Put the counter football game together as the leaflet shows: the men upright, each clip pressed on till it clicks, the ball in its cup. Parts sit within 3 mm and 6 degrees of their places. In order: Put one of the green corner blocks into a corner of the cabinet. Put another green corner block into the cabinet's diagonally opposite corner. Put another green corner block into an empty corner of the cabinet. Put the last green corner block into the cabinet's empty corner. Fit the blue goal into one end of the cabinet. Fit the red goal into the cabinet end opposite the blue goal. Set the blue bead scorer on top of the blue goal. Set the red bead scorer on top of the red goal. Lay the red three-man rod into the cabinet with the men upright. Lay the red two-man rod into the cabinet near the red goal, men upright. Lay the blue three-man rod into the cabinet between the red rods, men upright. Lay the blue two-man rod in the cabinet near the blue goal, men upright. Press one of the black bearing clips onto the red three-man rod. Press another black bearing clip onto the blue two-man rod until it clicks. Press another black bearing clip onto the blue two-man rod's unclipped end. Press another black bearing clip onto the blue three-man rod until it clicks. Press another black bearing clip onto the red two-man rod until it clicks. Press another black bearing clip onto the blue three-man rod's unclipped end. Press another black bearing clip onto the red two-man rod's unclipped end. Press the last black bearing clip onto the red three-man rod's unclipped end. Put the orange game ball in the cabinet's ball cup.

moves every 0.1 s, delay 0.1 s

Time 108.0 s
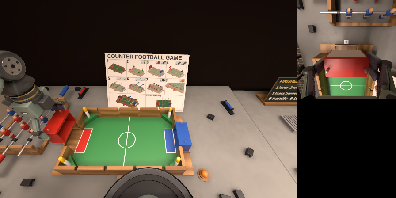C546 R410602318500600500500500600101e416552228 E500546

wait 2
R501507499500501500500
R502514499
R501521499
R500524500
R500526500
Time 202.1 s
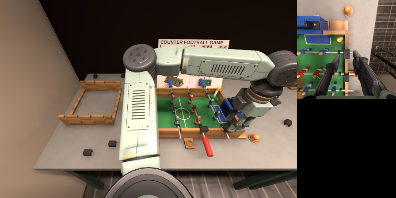C546 R582604322500600500500500400036e493552337 E500546

R500495500
R500500500
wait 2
B500497500
B500492500
B500487500
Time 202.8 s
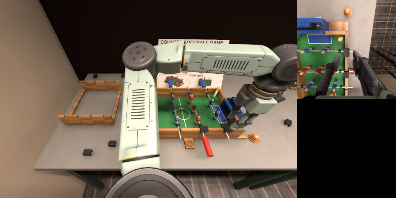C546 R582601322500600500500500400036e494550336 E500546

B500481500
B500476500
B501472500
B501468500
B500465500
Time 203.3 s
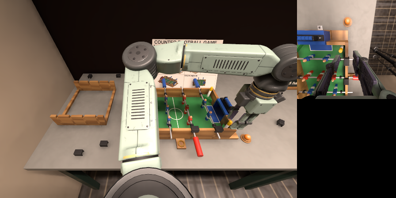C546 R582602322500600500500500400036e493550337 E500546

B500462500
B500460500
B501459500
B501458500
B500457500
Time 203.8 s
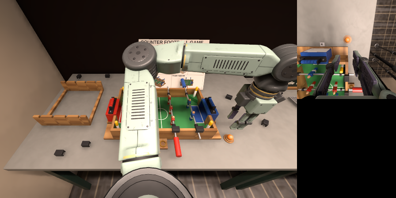C546 R582602322500600500500500400036e495550337 E500546

B500457500
B500460500
B501461500
B501465499
B500468499
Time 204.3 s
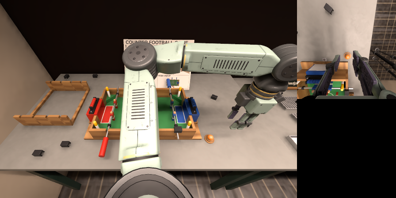C546 R582602322500600500500500400036e493550336 E500546

B500472500
B500476500
B500481500
B500486500
B500491500
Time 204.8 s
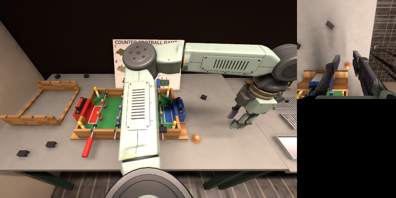C546 R582602322500600500500500400036e493550336 E500546

hold
hold
hold
hold
hold
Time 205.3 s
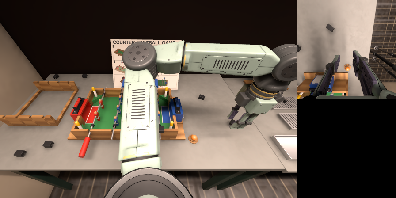C546 R582602322500600500500500400036e493550336 E500546

R507505506500492500500
R514511512500484500503
R521517518500477500500
R524520521500472500504
R526521523500469500500
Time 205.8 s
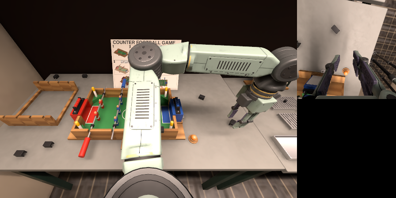C546 R587606327499600500521500402039e498550337 E500546

R527522524500468499500
R527524524501469499500
R525524522501472499500
R519523516501478499500
R512520510500486500500
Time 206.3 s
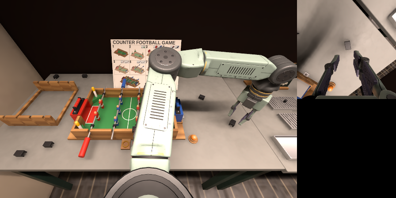C546 R600617338499600500567500426040e511554337 E500546

R505512505500494500500
R502503502501498499500
hold
hold
R501510498
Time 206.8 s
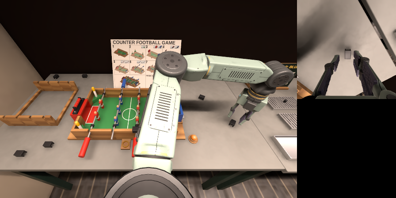C546 R604624342500600500579500439040e514557337 E500546

R503520497500500500497
R502524498
R501520500
R500511500
hold
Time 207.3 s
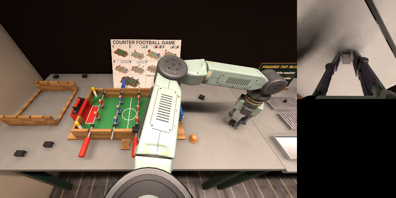C546 R605632341500600500579500439037e516561338 E500546

hold
R500500500500500500463
hold
hold
hold
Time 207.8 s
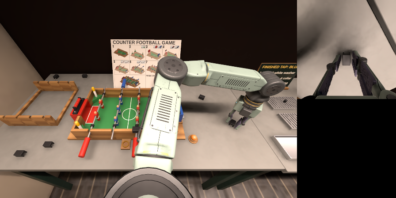C546 R605633341500600500579500439029e516561338 E500546

hold
hold
hold
hold
hold
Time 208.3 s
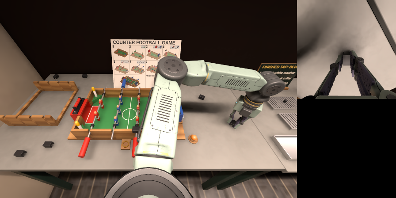C546 R605633341500600500579500439020e516561338 E500546

hold
R499487500
R498472501
R495456503500501500500
R490445505500503500500
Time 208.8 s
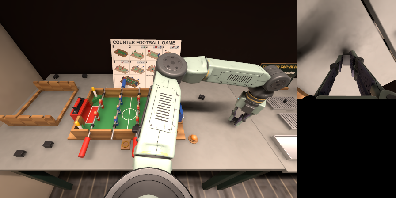C546 R605625341500600500579500439020e515559338 E500546

R480443509499506500500
R469449514499508500500
R457463521500511500500
R448480525500514501500
R443492527499516501500
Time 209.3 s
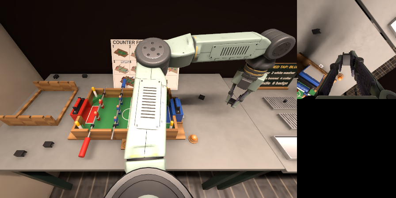C546 R589600349501600500569500428020e502547336 E500546

R441498529499516501500
R441501529500516501500e452511496
R441501528500517501500
R442501527500516500500
R441500528500516500500
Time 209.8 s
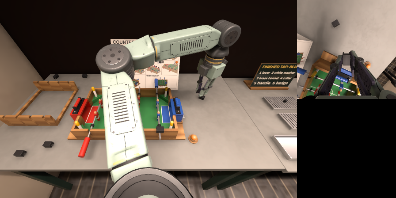C546 R557599364500600500544500410020e475550334 E500546

R442500528500516501500
R441500529500516501500
R443503527500516500500
R444505526500516500500
R450511524501514501500
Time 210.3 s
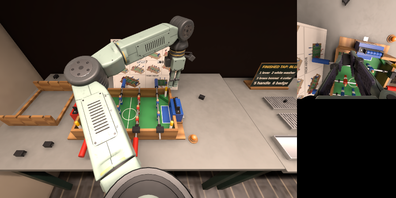C546 R528599378501600499518499402020e455556327 E500546

R459518520501511501500
R474523513500507501500
R487523506500504500500
R496514502
hold
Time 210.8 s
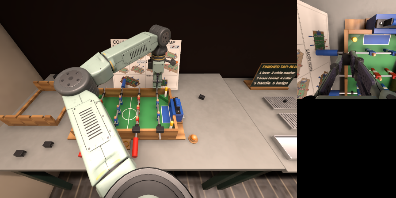C546 R510609386500600499501499400020e447562323 E500546

hold
hold
R501500500
hold
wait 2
R502507499500500501500
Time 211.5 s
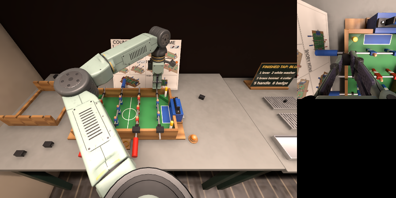C546 R509610386500600500501500400020e446563323 E500546

R504513498
R503510501
R501502504
R500502504
hold
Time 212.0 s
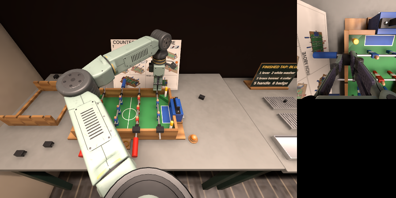C546 R510613387499600500501500400020e447564324 E500546

R500503501501500500500
R500505499
hold
hold
R501501500
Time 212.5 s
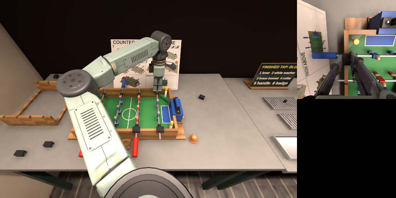C546 R510614386499600500500500400020e447565324 E500546

hold
R501501500
R501504500
R501508500
R501512500
R500515500
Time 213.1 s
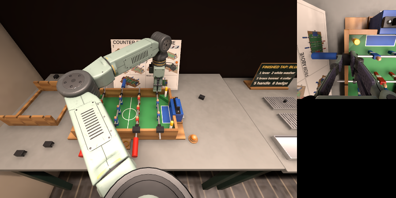C546 R510615387499600500500500400020e447565324 E500546

R500516500
R501515500
hold
hold
R501507500
R501500500
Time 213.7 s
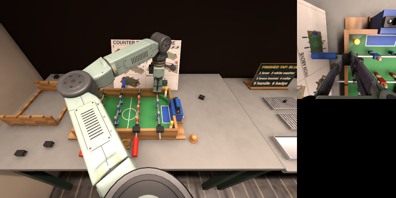C546 R510615387499600501501501400020e447565324 E500546

R501498500
hold
hold
R501498500500500500516
hold
hold
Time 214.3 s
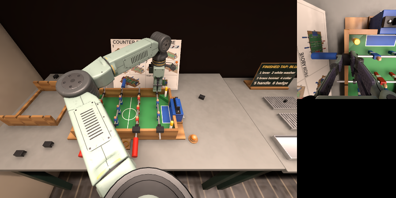C546 R510615386499600500501500400021e446565324 E500546

hold
hold
hold
hold
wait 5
R500488501
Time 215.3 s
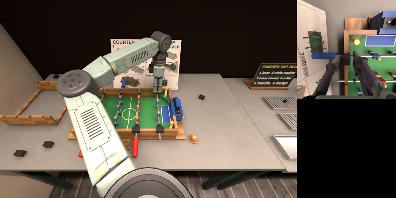C546 R510614386499600500501500400036e447565324 E500546

R502477505500501500500
R510477518500503500500
R519484531500505500500
R530497536500507500500
R540505534500510500503
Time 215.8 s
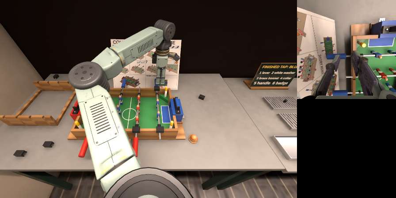C546 R516606396500600500495500400036e455561328 E500546

R552511520501513500500
R562513505501515500500
R565514492501516500500
R563514485501515500500
R562513480501515500500
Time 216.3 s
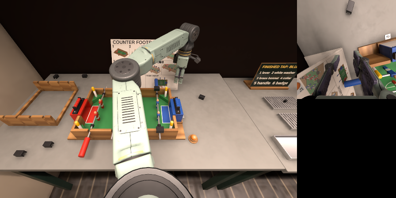C546 R545611401499600499470499405039e480563338 E500546

R562513476500515499500
R559515475500514499503
R551517478500513500500
R536519484500509500500
R521518491500505499500
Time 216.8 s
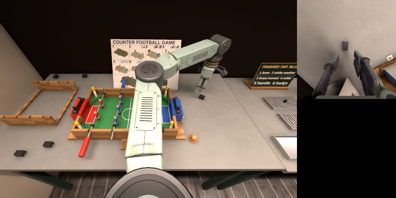C546 R576620389499600500447499415042e499567341 E500546

R509511496
hold
hold
hold
R500500500
R500502500
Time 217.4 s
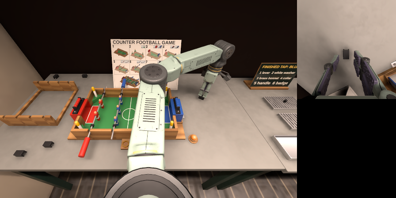C546 R580624387500600500444500417042e503569341 E500546

R500510501
R499519502500500500495
R499522501
R500520500
R500512500
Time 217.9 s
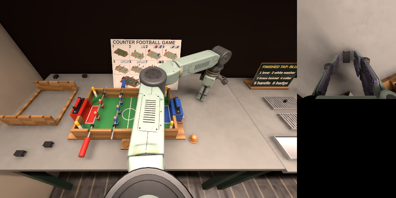C546 R580631387500600500444500417042e502572341 E500546

hold
hold
R500500500500500500463
hold
hold
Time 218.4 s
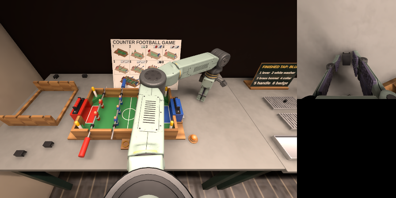C546 R580633388500600500445500417034e502574341 E500546

hold
hold
hold
hold
hold
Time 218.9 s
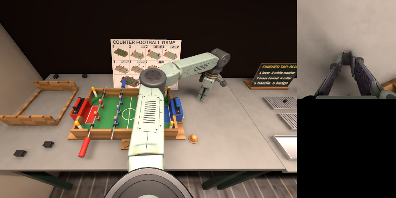C546 R580633388500600500445500417020e502574341 E500546

hold
hold
R500486500
R499471500
R495453500
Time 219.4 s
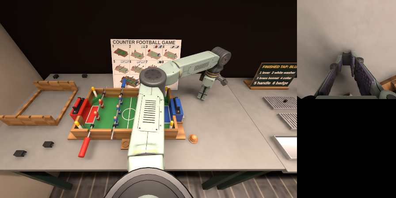C546 R580629388500600500444500417020e502573341 E500546

R490444500500499500500e495476497
R479446500500497500500
R468455499500496500500
R455474496500495500500
R445490490499494500500
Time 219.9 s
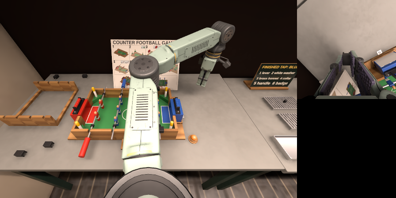C546 R569604387501600501448501415020e495561340 E500546

R439498482499492501500
R439501474499492501500
R441500469499492500500e438496477
R441501467499491500500e438487468
R442501465499491500500e444488465
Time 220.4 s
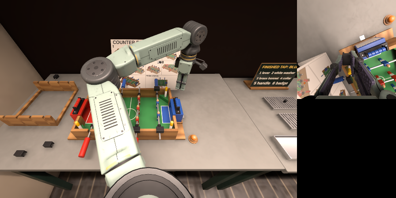C546 R540603377500600501459501409020e463559332 E500546

R443501463498492500500
R443501462498492500500
R445501463498492501500
R444501462499491501500
R446500462499492500500
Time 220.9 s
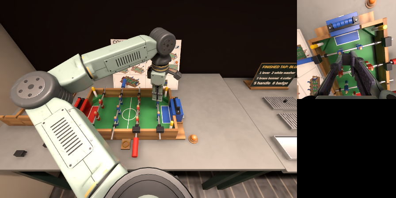C546 R509603357500600501474501403020e433556309 E500546

R446500461499492500500e462501439
R446501461499492500500e469491431
R446501460499491500500
R447501460499492500500
R451505463499493500500e487505432
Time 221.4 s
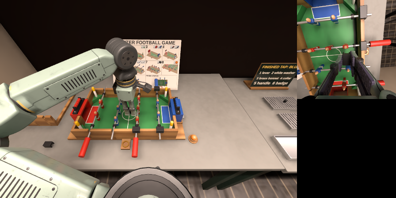C546 R478603334501600501491501400020e414556275 E500546

R455511466499493500500e494499433
R469515477499495501500e498502456
R482518487499497501500e498508476
R493514495e499505491
Re499502497
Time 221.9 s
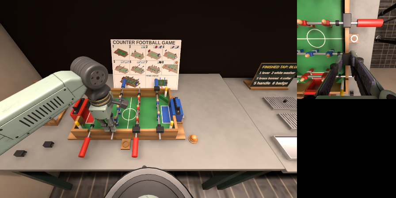C546 R460610321500600500500500400020e410560247 E500546

hold
hold
hold
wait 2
R500507499
R499513498501500500500
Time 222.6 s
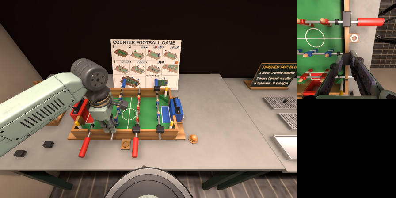C546 R460610321500600500500500400020e410560247 E500546

R499509501
R500503504
R500500504
hold
R500502502
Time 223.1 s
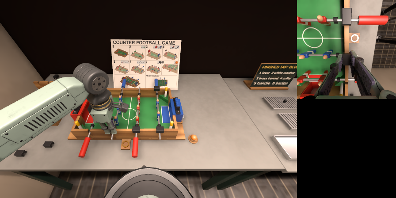C546 R460614321500600499500499400020e410562247 E500546

R500505500
hold
R500503500
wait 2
R500504501
R500508501
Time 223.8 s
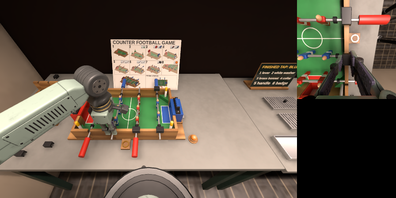C546 R460615321500600500500500400020e410563246 E500546

R500512500
R500515501
R499515501
hold
hold
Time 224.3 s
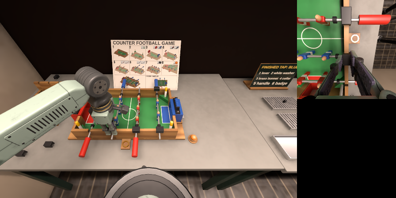C546 R460616321500600501500501400020e410563247 E500546

R499507501
R499500501
R499498501
hold
hold
R499498501500500500516
